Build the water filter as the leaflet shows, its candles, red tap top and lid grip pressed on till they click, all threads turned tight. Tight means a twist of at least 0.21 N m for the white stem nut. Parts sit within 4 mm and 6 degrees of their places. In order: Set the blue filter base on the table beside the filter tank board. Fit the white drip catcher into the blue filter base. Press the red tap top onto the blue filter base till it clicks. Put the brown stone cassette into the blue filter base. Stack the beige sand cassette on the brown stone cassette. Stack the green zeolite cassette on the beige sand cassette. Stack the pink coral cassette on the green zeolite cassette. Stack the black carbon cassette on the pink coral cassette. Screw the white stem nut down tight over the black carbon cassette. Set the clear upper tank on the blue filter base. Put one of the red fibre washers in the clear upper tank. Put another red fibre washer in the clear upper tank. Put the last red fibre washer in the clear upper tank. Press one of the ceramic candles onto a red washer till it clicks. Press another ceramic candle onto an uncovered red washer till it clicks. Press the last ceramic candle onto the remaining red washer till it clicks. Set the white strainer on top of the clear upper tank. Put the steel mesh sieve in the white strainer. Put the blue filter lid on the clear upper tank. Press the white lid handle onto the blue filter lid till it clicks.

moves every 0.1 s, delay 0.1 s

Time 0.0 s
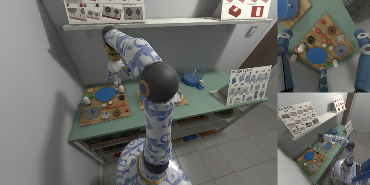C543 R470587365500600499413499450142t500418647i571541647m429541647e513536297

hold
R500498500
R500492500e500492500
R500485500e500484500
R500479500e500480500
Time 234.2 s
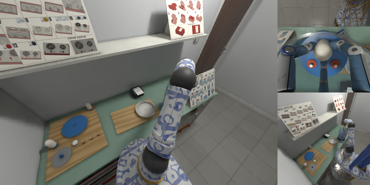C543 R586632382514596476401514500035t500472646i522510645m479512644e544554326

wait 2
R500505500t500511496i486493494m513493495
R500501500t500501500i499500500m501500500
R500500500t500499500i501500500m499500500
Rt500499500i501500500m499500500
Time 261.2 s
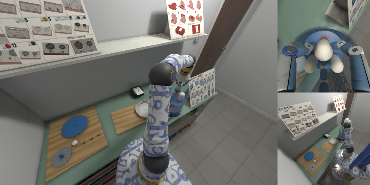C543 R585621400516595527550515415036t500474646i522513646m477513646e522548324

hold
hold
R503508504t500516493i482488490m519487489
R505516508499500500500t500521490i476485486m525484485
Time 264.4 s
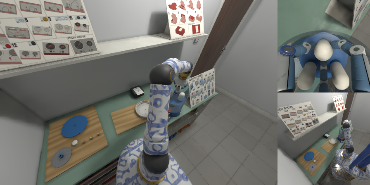C543 R587632402516595526550515415041t500470646i526512646m477514645e523552329

R500480500i500501500
R497469497
R490462492499499500500
R477464488497494500500t500496500i504503500m496502501
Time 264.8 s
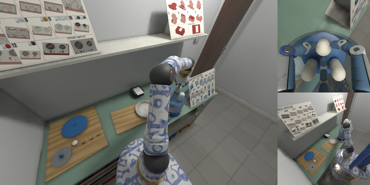C543 R586624402516595526550515415042t500470646i526513646m476514645e523550326

R462473489494488500500i504503500m495503501
R453482491492485500500t500494500i505504500m493504501
R450488492492484500500i504504500m494504501
R448495491492484501500t500495501i505504501m495503501
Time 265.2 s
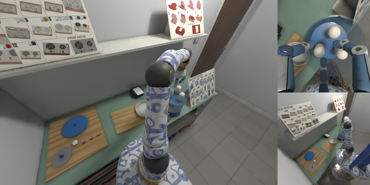C543 R569611397512597520565508425052t500465646i530516646m471517646e516543315

R449504491492484501500m496503501
R452517492492484501500t500495500i505503500m495503500
R458530493493486502500t500495500i504503500m495503500
R464540494495488502500
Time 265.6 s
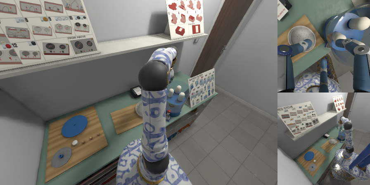C543 R547616393508599512581501442064t500460647i535520647m465520647e511541311

R471545495496490502500t500498500i502501500
R473547495496491501500t500497500i503502500m497502500
R474548496497492501500
R474547496497492502500
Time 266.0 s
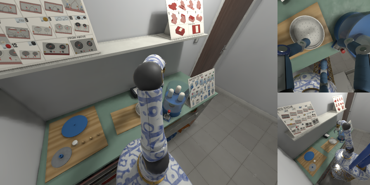C543 R534636390505600506589499455072t500456647i538522647m462522647e507544315

R475547495497492502500
R475547495498492502500t500497500i503501500m498501500
R474547496498491502500
R477541496498492501500t500498500
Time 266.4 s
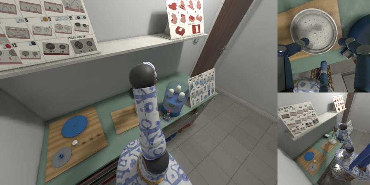C543 R522657388502600502594499466076t500454647i540523647m460523647e502549323

R483531497499494501500
R490519498
R497507499500499501500
hold
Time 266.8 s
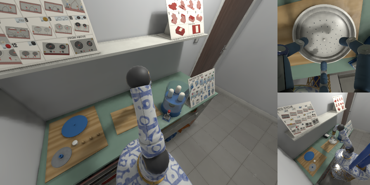C543 R516669387501600500596499473079t500452647i541524647m459524647e501553327

hold
Rt500497500i502501500m497502500
Rt500491500i507504500m492504500
Rt500486500i512507500m488507500
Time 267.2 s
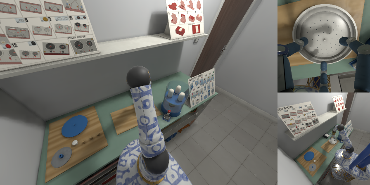C543 R516669387500600500596500474081t500451647i542524647m458524647e501553327

Rt500483500i515509500m485509500
Rt500482500i516510500m484509500
Rt500485500i516510500m483510500
Rt500486500i516509499m484509499
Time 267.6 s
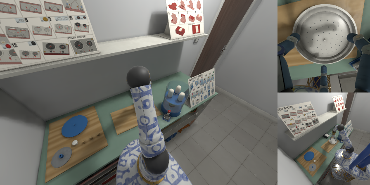C543 R516669387500600500596500474121t500431647i559534647m441534647e501553327

Rt500484496i516509495m484509495
Rt500484493i516509491m485509491
Rt500480488i516509488m484509488
Rt500479485i517510487m483510487
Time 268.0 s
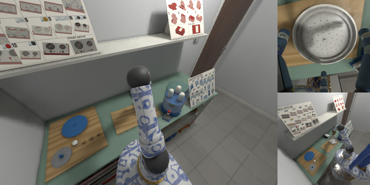C543 R516669387500600500596500474142t500409641i580547640m420546640e501553327

Rt500481486i515509489m485509489
Rt500490491
Rt500496496m495503496
hold
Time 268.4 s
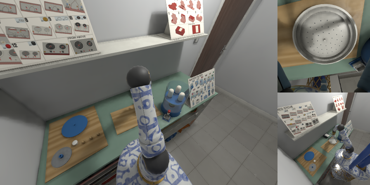C543 R516669387500600500596500474142t500391627i595555629m405555629e501553327

hold
R502510500
R503521499
R503526500
R502526499
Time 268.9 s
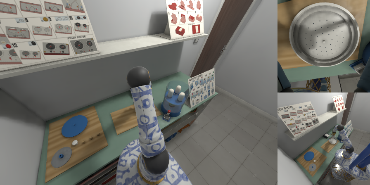C543 R517675387500600500596500474142t500391627i595556629m405555629e501556331

R501522499
R500514500
R500507500
hold
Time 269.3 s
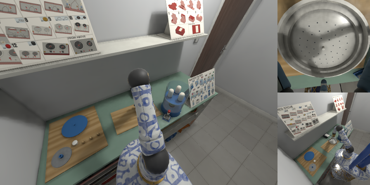C543 R517684387500600500596500473142t500391627i595556629m405555629e501560335

hold
Rt500503502i497498502m503498502
Rt500508507i492495506m508495506
Rt500512510i489493507m511493508
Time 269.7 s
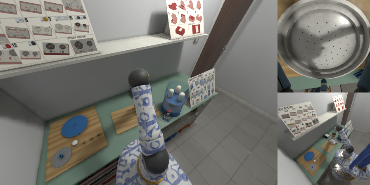C543 R517684387500600500596500474142t500392628i594555630m407554630e501560335

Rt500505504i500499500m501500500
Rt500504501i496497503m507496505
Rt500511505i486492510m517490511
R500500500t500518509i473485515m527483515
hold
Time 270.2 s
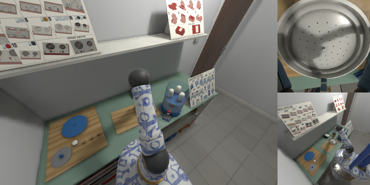C543 R517684387500600500596500473142t500398632i589551633m411552633e501560335

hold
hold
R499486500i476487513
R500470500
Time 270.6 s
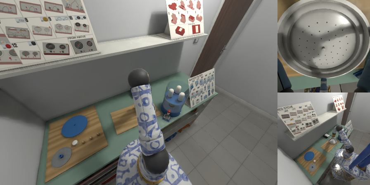C543 R517683387500600500596500474142t500398632i588550635m413551635e501560335

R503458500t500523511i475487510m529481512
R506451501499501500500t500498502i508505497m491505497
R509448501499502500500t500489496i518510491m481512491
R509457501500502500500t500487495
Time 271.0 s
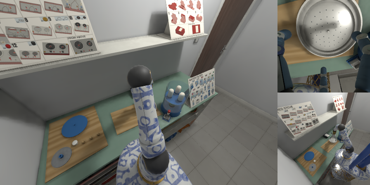C543 R519663387500600500596500473142t500414643i569541646m432539646e502552326

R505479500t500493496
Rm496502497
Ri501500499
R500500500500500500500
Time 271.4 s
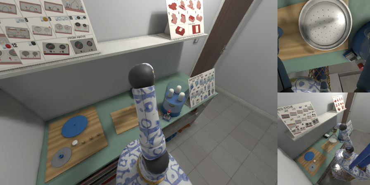C543 R521655387500600500596500471142t500404638i583548638m417548638e503547321

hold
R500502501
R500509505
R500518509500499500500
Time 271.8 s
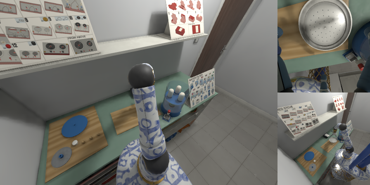C543 R521657388500600500596500471142t500404638i583548638m417548638e503549323

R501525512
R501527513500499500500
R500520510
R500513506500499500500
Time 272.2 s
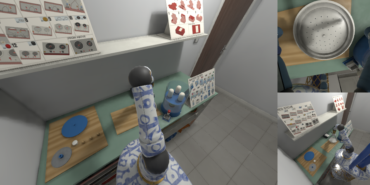C543 R521668393500600500596500473142t500404638i583548638m417548638e502555331

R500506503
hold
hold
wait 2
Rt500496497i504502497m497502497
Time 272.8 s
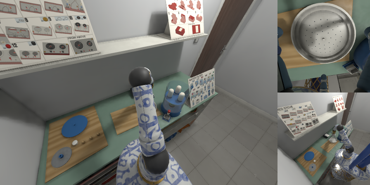C543 R521669394500600500596500474142t500404638i583548638m417548638e502556332

Rt500490492i509505493m491505493
Rt500487490i512507491m488507491
hold
hold
hold
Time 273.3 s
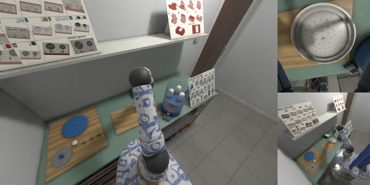C543 R521669394500600500596500474142t500392629i593553631m406554630e502556332

hold
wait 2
R500511500
R500522500
R500527500
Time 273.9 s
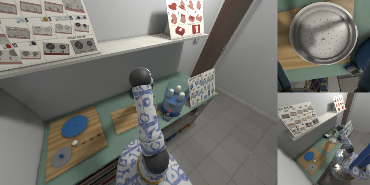C543 R521674394500600499596500474142t500391627i594554630m405555629e502559334

R500527500
R500521500
R500514500501500500500
R500507499
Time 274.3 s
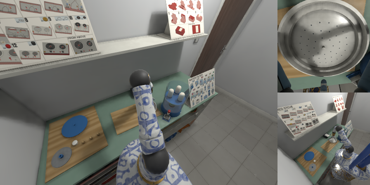C543 R521684394500600500596500474142t500391627i594554630m405555629e502564339

hold
hold
Rt500503502i497498502m503498502
Rt500509507i492495506m508495506
R500500500t500512510i489494508m511493509
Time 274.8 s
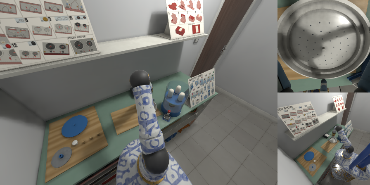C543 R521684394500600500596500474142t500392628i592553631m407554630e502564339

Rt500507506i495497503m505497503
Rt500503502i496498503m504498503
Rt500510505i487492509m513493509
Rt500518508i476486513m524486513
Rt500520509i472484514m528484514
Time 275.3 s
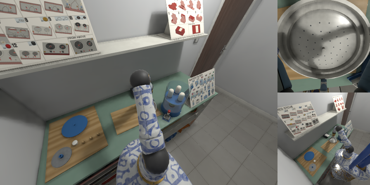C543 R521684394500600500596500474142t500398633i589551634m411551634e503563339

hold
Rt500519509
Rm526485513
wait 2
R500487500
R500471500
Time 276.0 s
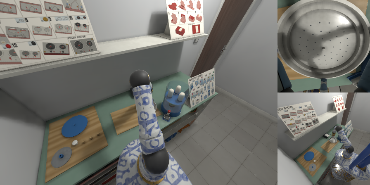C543 R521683393500600500596500474142t500399633i588551634m412551634e502562338

R502456500
R504449500500501500500
R508446500500502500500
R510446499499502500500
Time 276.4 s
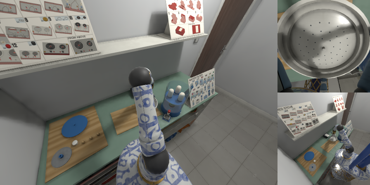C543 R522664394500600501596500473142t500399633i588551634m412551634e503553328

R510446500499502500500
R510447500499502500500
R510447500499503500500
R510446500
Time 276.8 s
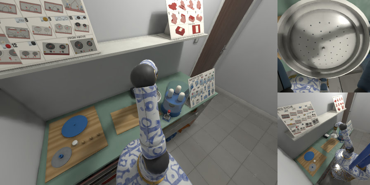C543 R526640393500600500595500470142t500399633i588551634m412551634e506546319

R510447500500502500500
R511448500500503500500
R513448500499503500500i472484514
R517450499499504500500
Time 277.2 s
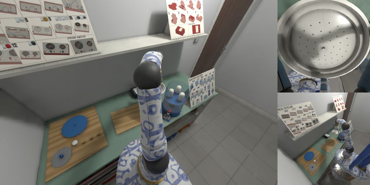C543 R531616393500600501594500466142t500399633i588551634m412551634e510543315

R530462499500506500500
R543476499500509500500
R550489500499511500500
R553497500499511499500
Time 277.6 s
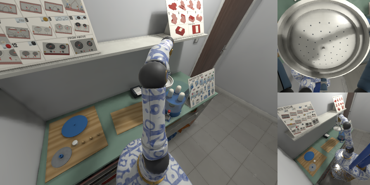C543 R546602393500600500590501456142t500399633i588550634m412551634e516545319

R554500499500511499500
R554500498501512500500
R552506498500511500500
R546513499500510499500
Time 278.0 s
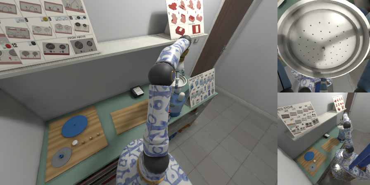C543 R570602393499600500580501441142t500399633i588550634m412551634e526551327

R529519500500506499500
R513521499501503499500
R503513500501501499500
hold
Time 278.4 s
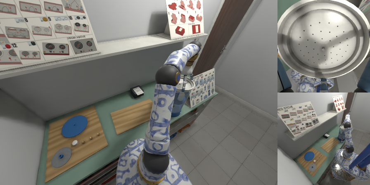C543 R581611392500600500575500434142t500399633i588550634m412551634e529553329

R499500500
hold
R500500500
R500505500
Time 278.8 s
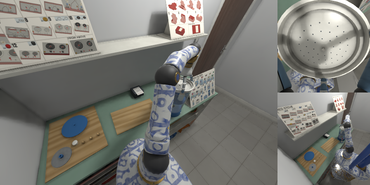C543 R581611392500600500575500434142t500399633i588550634m412551634e529553329

R500510500
R500510500
R500509500
R500509499
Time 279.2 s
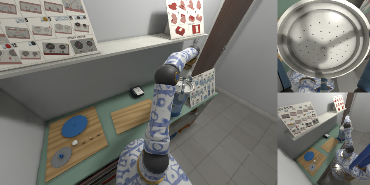C543 R581615392500600500575500434142t500399633i588550634m412551634e529553330

R499509499
R500505500
hold
hold
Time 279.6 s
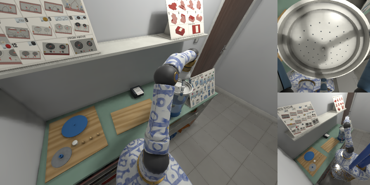C543 R581618392501600500575500434142t500398633i588551634m412551634e528553330

Rt500509505i486492508m513493508
Rt500501500i500500501m500500501
Rt500499499i501501499m499501499
Rt500498498i502501499m499501499
Rt500498498i502501499m499501499
Rt500497498i502501499m498501499
Rt500495496i505502496m494503496
Ri504502497m496502497
hold
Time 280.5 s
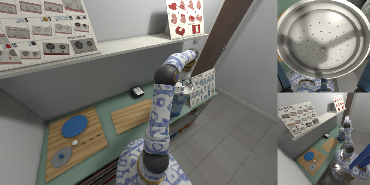C543 R581618392500600500575500434142t500394629i592553632m407554631e528553330

hold
R500494500
R500484500
R500479500
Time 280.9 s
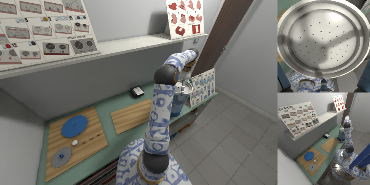C543 R581617392500600500575500434142t500392627i596555629m405555629e528553330

R500480500
R500485500
hold
hold
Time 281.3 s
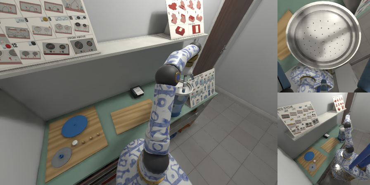C543 R581609392500600500575500434142t500392627i596555629m405555629e530553329

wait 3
Rt500503503i497498503m503498503
Rt500511510i489494509m510494509
Rt500520516i481489515m519489515
Rt500523516i479488515m521488515
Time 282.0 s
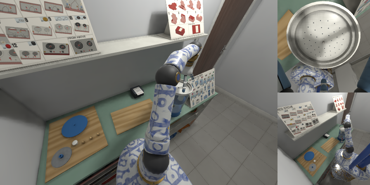C543 R581609392500600500575500434142t500398633i590552634m410552634e530553329

Ri484491510
Rm509495505
hold
hold
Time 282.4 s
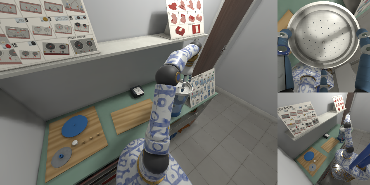C543 R581609392500600500575500434142t500417646i572542646m427542646e530553329

R489494495500497500500
R477489489500493500500t500503500i497498500m503498500
R466492483500490500500t500503501i496498502m504497502
R461497480499488500500t500509503i487493504m512493504
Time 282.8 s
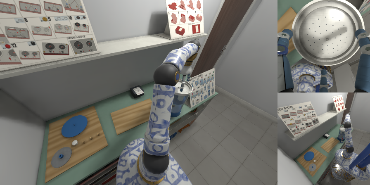C543 R574606389501600501580500440142t500420647i570540647m430540647e524547322

R458500480499488500500t500503500i497498500m503498500
R457500480499488501500t500502499m502499499
R457500479499487501500t500500498i502501498m499501498
R458502479499487500500t500502499i499500499m501500499
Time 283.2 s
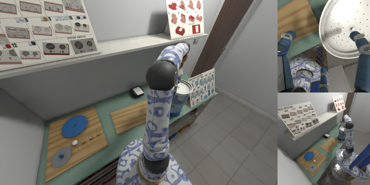C543 R555606380500600500590500456133t500424647i564537648m436537648e517538306

R458505479500487500500t500504499i497499499m503499499
R458507480500487501500t500505500i497498500
R457510479499487501500t500504500i497498500m503498500
R457513479499488501500t500503500i496498500m504498500
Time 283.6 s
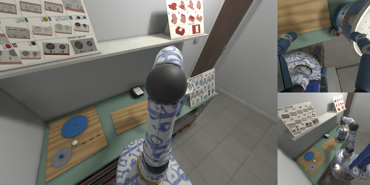C543 R537609371501600501597500476126t500429646i562536647m439536647e517534290

R457515480499488501500t500502500m504497500
R458516480499487500500t500505500i497498500m504498500
R457516479499487500500t500503500i497498500m504498500
R458515479500487501500t500505500i497498500m504498500
